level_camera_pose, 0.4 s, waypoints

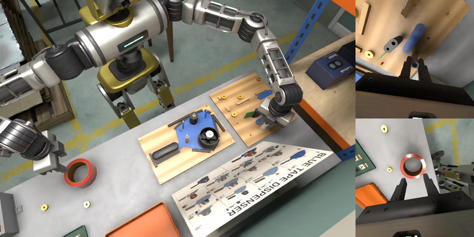R -393 655 187, 0 100 0, -36 0 93, 44. L 323 762 361, 0 100 0, 77 0 -63, 18. Base. Camera 1659, -3 89 46, 100 3 0
R402664297500600500464500593044 L581690340500600500577500437018 B500500500

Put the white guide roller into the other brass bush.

L581685340500600500577500437013
